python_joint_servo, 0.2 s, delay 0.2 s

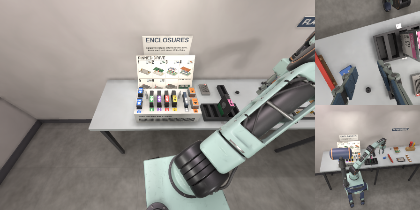R joints 67 47 15 58 -11 76 -46, 343 -550 231, 0 -1 -100, 14 99 -1, 49. Torso joints 360. Base. Head -9 53. Camera -7 123 688, 60 -9 -79, -15 -99 0
arm.servo_j([1.177, 0.812, 0.256, 1.008, -0.193, 1.335, -0.810])
arm.gripper.move(0.049)
torso.move(0.360)
base.move(0.000, 0.000, 0.000)
head.move(-0.154, 0.918)

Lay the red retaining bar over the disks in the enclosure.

arm.servo_j([1.177, 0.811, 0.256, 1.010, -0.193, 1.334, -0.809])
base.move(-0.010, -0.068, 0.000)
